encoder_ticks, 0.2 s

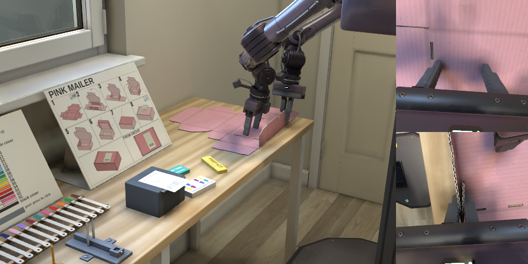R joints 44 40 -86 96 -53 -26 41, 354 -85 38, 0 24 -97, 100 0 0, 8. L joints 46 20 -87 77 -56 -44 133, 428 38 16, 18 0 -98, 1 -100 0, 70. Torso joints 806. Base. Camera -362 1713 713, 48 -80 -36, -85 -52 1
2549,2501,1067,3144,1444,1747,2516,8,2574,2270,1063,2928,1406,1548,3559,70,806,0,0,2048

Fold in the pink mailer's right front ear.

2550,2500,1068,3144,1437,1752,2518,0,2571,2270,1056,2918,1420,1554,3548,70,805,0,0,2048
